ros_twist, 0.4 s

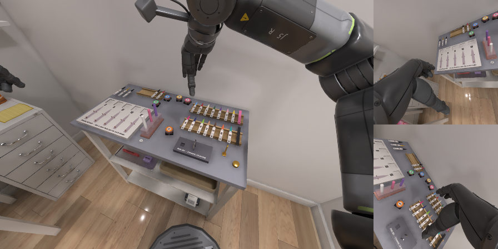R 499 -71 269, 0 0 -100, 100 0 0, 96, tips 15 -12 123, 21 106 124, 4 106 125, -13 107 122, -28 104 102. L 424 360 296, 0 0 -100, -100 0 0, 93, tips 15 12 123, 19 -106 124, 4 -86 124, -13 -93 123, -28 -99 105. Base. Head -8 38. Camera 140 -10 448, 70 -11 -71, -14 -99 2

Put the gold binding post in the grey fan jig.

right_twist: {linear: {x: 0.000, y: 0.000, z: 0.000}, angular: {x: 0.00, y: 0.00, z: 0.00}}
right_gripper: {position: 0.096}
right_thumb: {thumb_x: 0.000, thumb_y: 0.000, thumb_z: 0.000}
right_index: {index_x: 0.000, index_y: 0.000, index_z: 0.000}
right_middle: {middle_x: 0.000, middle_y: 0.000, middle_z: 0.000}
right_ring: {ring_x: 0.000, ring_y: 0.000, ring_z: 0.000}
right_little: {little_x: 0.000, little_y: 0.000, little_z: 0.000}
left_twist: {linear: {x: 0.000, y: 0.000, z: 0.000}, angular: {x: 0.00, y: 0.00, z: 0.00}}
left_gripper: {position: 0.072}
left_thumb: {thumb_x: 0.000, thumb_y: 0.000, thumb_z: 0.000}
left_index: {index_x: -0.004, index_y: 0.000, index_z: 0.000}
left_middle: {middle_x: 0.006, middle_y: 0.049, middle_z: -0.089}
left_ring: {ring_x: 0.009, ring_y: 0.087, ring_z: -0.126}
left_little: {little_x: 0.012, little_y: 0.121, little_z: -0.116}
cmd_vel: {linear: {x: 0.000, y: 0.000}, angular: {z: 0.000}}
head: {pan: 0.00, tilt: 0.00}
